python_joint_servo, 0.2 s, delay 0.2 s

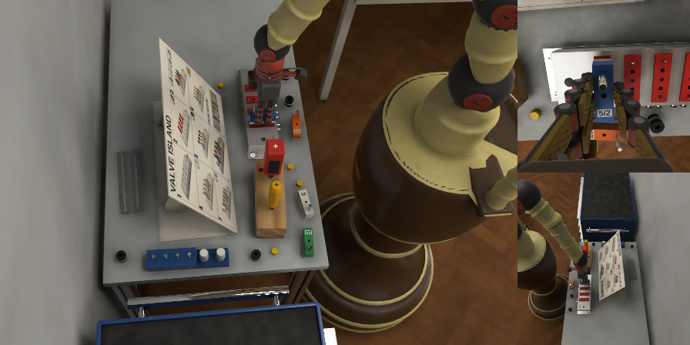R joints 22 12 42 106 0 21 -23, 441 -164 89, 0 0 -100, 0 -100 0, 21. Torso joints 310. Base. Camera 616 617 1280, -11 -45 -89, -99 10 7
arm.servo_j([0.384, 0.208, 0.726, 1.842, 0.008, 0.361, -0.393])
arm.gripper.move(0.021)
torso.move(0.310)
base.move(0.000, 0.000, 0.000)

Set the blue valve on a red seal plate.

arm.servo_j([0.380, 0.225, 0.734, 1.833, 0.008, 0.345, -0.389])
arm.gripper.move(0.012)
